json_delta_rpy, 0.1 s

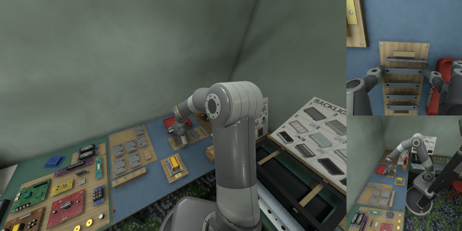R 530 230 23, 2 1 -100, 80 59 2, 89, tips 0 -58 176, 30 114 166, 0 54 178, -30 114 166. Base. Camera 21 173 735, 72 14 -68, 20 -98 0

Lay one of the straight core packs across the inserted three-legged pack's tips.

{"arm": {"position": {"x": -1.0, "y": -0.2, "z": 3.0}, "grip": 0.49, "thumb": {"thumb_x": 0.0, "thumb_y": -2.4, "thumb_z": 0.0}, "index": {"index_x": 0.0, "index_y": -1.5, "index_z": 0.9}, "middle": {"middle_x": 0.0, "middle_y": 2.8, "middle_z": 1.0}, "ring": {"ring_x": 0.0, "ring_y": -1.4, "ring_z": 0.9}}}
